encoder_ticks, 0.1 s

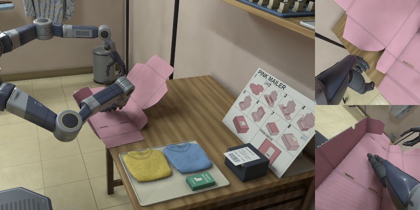R joints 21 66 -63 56 82 -84 -66, 567 -84 783, 2 -12 -99, -6 99 -12, 29, tips 56 104 74, 26 143 97, 5 154 102, -18 145 98, -39 121 88. L joints 29 93 -95 44 97 -70 -1, 655 253 861, -31 7 -95, -91 26 32, 43, tips 15 -18 124, 21 -75 125, 4 -76 126, -13 -76 122, -27 -78 109. Torso joints 466. Base. Camera 222 -1327 1596, 36 80 -49, 92 -38 5
2283,2802,1329,2686,2984,1096,1297,29,56,104,74,26,143,97,5,154,102,-18,145,98,-39,121,88,2382,3106,968,2545,3149,1248,2033,43,15,-18,124,21,-75,125,4,-76,126,-13,-76,122,-27,-78,109,466,0,0,2048

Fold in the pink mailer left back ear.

2272,2809,1313,2678,2966,1090,1312,14,56,104,74,27,144,96,4,137,116,-18,144,97,-40,123,85,2375,3067,927,2566,3134,1312,2059,43,15,-18,124,21,-75,125,4,-75,126,-13,-76,122,-27,-79,109,464,0,0,2048
